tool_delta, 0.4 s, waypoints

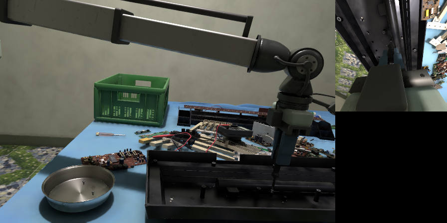R 287 232 531, -1 100 0, -1 0 100, 18. Camera 342, 2 26 97, 100 -8 0

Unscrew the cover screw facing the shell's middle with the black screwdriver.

R501502505501500412492
